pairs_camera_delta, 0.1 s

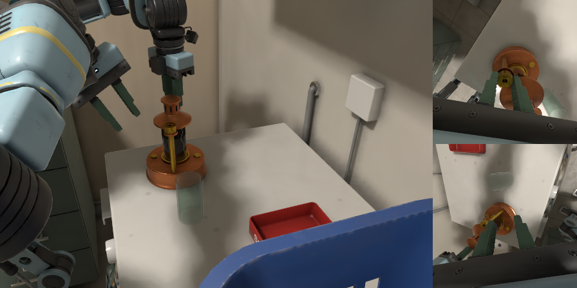R -167 -49 651, 38 67 63, -71 65 -27, 32. L -103 -107 870, 1 85 52, 69 37 -62, 24. Base. Camera 537, -1 -85 -52

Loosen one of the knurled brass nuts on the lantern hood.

R: position x=+0 y=+0 z=+0 | L: position x=+1 y=+1 z=+0 rotation rx=-0.2 ry=-25.1 rz=-15.5 grip=-11 | base forward=+0 left=+0 turn_left=+0.0
